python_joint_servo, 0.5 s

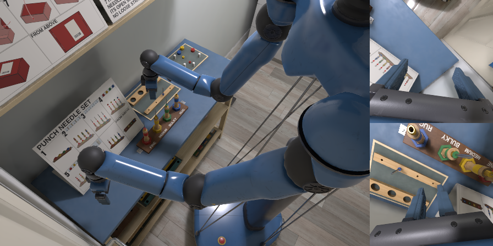R joints 22 11 92 0 -104 -25, 475 -374 142, 0 0 -100, -5 100 0, 26. L joints -11 29 80 0 -108 11, 590 112 216, 0 0 -100, 0 100 0, 94. Torso joints 831. Base. Camera 342 443 1143, -2 -55 -84, -100 -1 3
right.servo_j([0.384, 0.198, 1.611, 0.004, -1.810, -0.434])
right.gripper.move(0.026)
left.servo_j([-0.201, 0.501, 1.392, 0.000, -1.892, 0.200])
left.gripper.move(0.094)
torso.move(0.831)
base.move(0.000, 0.000, 0.000)

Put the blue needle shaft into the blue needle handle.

right.servo_j([0.588, 0.242, 1.461, 0.002, -1.699, -0.639])
